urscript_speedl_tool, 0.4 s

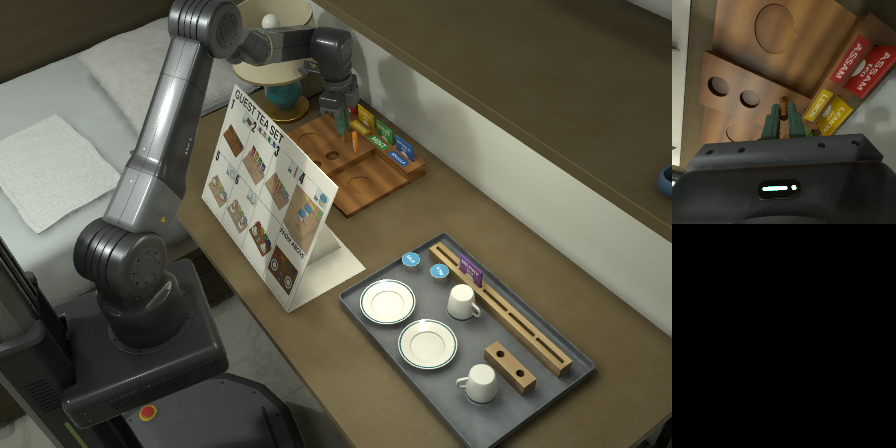R -84 1047 1320, 1 100 -1, 43 0 90, 11. Base. Camera 1126, -7 72 69, 100 10 0

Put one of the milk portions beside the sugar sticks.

speedl(in_tool([0.000, 0.000, 0.000, 0.00, 0.00, 0.00]), a=5)
rq_move(200)
set_base([0.000, 0.000, 0.000])
